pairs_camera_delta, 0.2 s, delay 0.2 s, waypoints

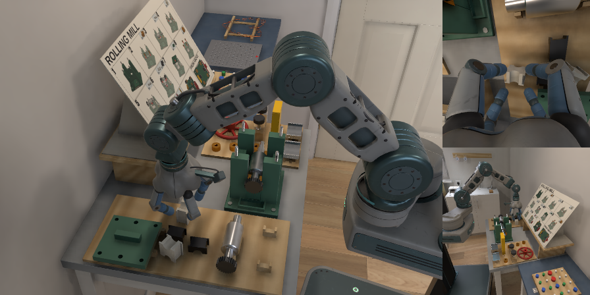R -88 129 1078, 6 63 77, -87 41 -26, 54, tips 0 -37 158, 37 0 158, 0 36 157, -37 0 158. Base. Camera 849, 0 -77 -63

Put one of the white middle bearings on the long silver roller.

position x=+1 y=+14 z=+22 rotation rx=+0.8 ry=+2.1 rz=+1.8 grip=+1 thumb thumb_x=+0 thumb_y=+0 thumb_z=+0 index index_x=+0 index_y=+0 index_z=+0 middle middle_x=+0 middle_y=+0 middle_z=+0 ring ring_x=+0 ring_y=+0 ring_z=+0 | base forward=+0 left=+0 turn_left=-0.1
